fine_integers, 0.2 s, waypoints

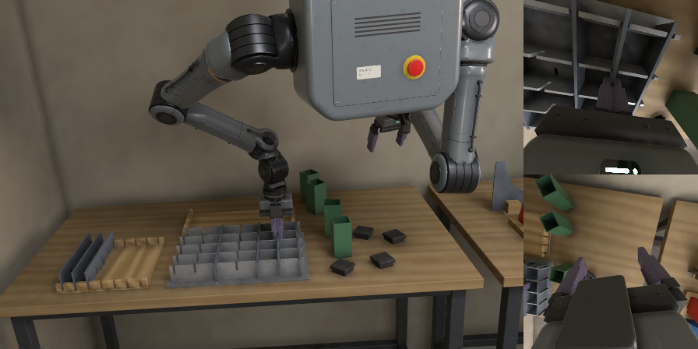R 407 -210 252, 43 4 -90, 15 -99 2, 94. L 277 180 57, 1 1 -100, -19 -98 -1, 5. Base. Camera -1050 414 742, 93 -14 -34, -18 -98 -8
40736,-20957,25192,-30451,-2311,-6988,9400,27706,17972,5697,-31216,2993,-87,464,0,0,0

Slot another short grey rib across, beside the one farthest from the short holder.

40752,-20948,25188,-30447,-2311,-6991,9400,27710,17973,5197,-31224,2952,-32,0,-4,-13,1
